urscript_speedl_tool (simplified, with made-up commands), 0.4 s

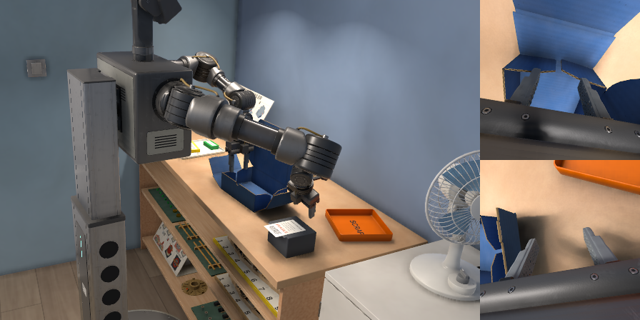R 271 755 1502, 17 86 48, 63 28 -73, 69. L 38 748 1827, 1 100 0, 84 -1 54, 60. Base. Camera 1629, 2 36 93, 100 -6 0

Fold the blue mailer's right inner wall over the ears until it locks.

right: speedl(in_tool([0.015, -0.050, 0.010, 0.17, 0.01, 0.00]), a=5)
right: rq_move(94)
left: speedl(in_tool([0.000, 0.000, 0.000, 0.00, 0.00, 0.00]), a=5)
left: rq_move(117)
set_base([0.000, 0.000, 0.000])
